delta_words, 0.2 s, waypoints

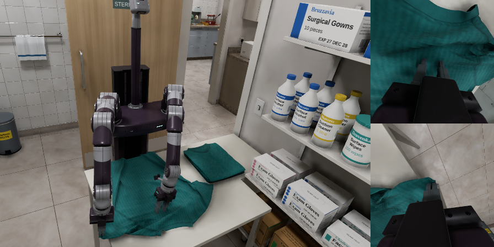R -263 981 739, -5 100 -7, -97 -7 -25, 2. L -19 995 899, -18 97 -16, -84 -24 -48, 30. Base. Camera 1815, 5 48 87, 99 -10 0

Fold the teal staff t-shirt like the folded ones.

R left 5 near 5 cw 1 close 2 L down 3 tipaway 0 open 1 B500500500
